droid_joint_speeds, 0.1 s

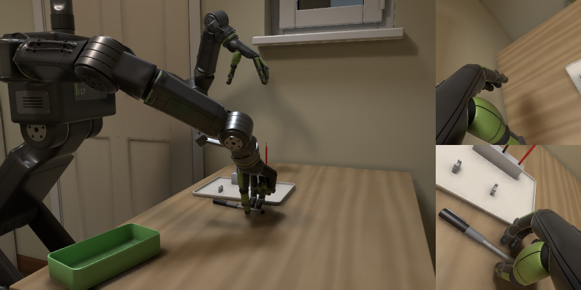R joints 89 20 -127 52 -23 42 104, 599 -113 16, -1 0 -100, 28 96 0, 27, tips 15 26 125, 24 68 125, 6 68 125, -10 41 63, -21 39 57. L joints 64 37 -22 107 48 -115 31, 511 263 312, 0 0 -100, -100 0 0, 96, tips 15 12 123, 21 -106 124, 4 -106 125, -13 -107 122, -28 -104 102. Torso joints 372. Base. Camera 763 -985 317, -27 95 -17, 96 27 -2

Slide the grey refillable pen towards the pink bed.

[0.00, 0.00, 0.00, 0.00, 0.00, 0.00, 0.00, 0.73, 0.000, 0.000, 0.000, 0.000, 0.000, 0.000, 0.000, 0.000, 0.000, 0.000, 0.000, 0.000, 0.000, 0.000, 0.000, 0.00, 0.00, 0.00, 0.00, 0.00, 0.00, 0.00, 0.00, 0.000, 0.000, 0.000, 0.000, 0.000, 0.000, 0.000, 0.000, 0.000, 0.000, 0.000, 0.000, 0.000, 0.000, 0.000, 0.000, 0.000, 0.000, 0.00]
